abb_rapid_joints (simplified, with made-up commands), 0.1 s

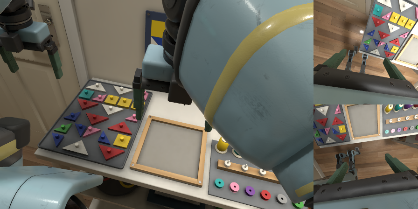R joints 63 129 1 123 139 -97 26, 279 -393 307, 1 2 -100, -1 -100 -2, 110. L joints 148 8 -85 91 115 -97 86, 431 -32 241, 0 0 -100, 0 -100 0, 110. Torso joints 322. Camera 29 -382 579, 71 6 -70, 14 -99 6
T_ROB_R: MoveAbsJ [63.4,128.8,0.9,123.0,138.7,-97.2,26.4], v10, fine, tool0;
T_ROB_R: g_MoveTo 110.0;
T_ROB_L: MoveAbsJ [147.6,7.8,-85.2,90.5,115.0,-97.4,85.5], v10, fine, tool0;
T_ROB_L: g_MoveTo 110.0;
Set_torso [322.0];

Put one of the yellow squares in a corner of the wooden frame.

T_ROB_R: MoveAbsJ [64.4,127.2,-1.2,122.2,137.8,-96.4,26.4], v100, fine, tool0;
